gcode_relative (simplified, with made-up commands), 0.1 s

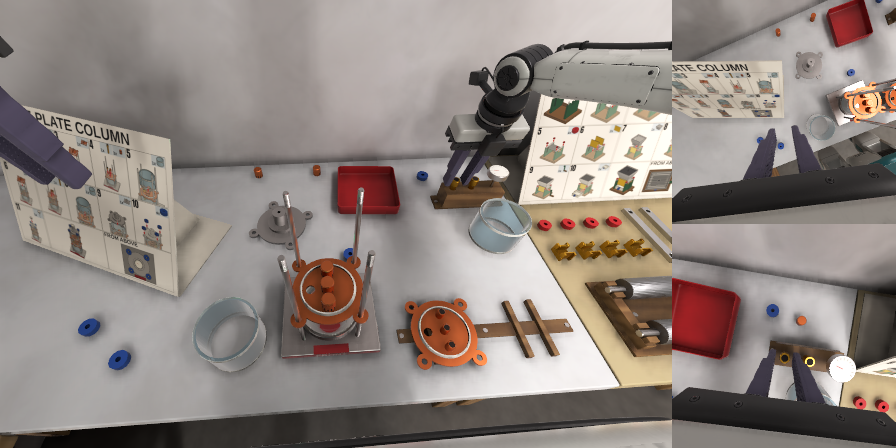R 616 -318 82, 17 0 -98, 0 -100 0, 30. L 403 279 320, 13 -4 -99, -25 -97 0, 29. Base. Head -4 51. Camera 146 -5 522, 63 -4 -78, -7 -100 0

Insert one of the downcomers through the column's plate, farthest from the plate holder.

T1 G91 G1 X0.0 Y0.0 Z0.0 A0.0 B0.0 C0.0 S11.0
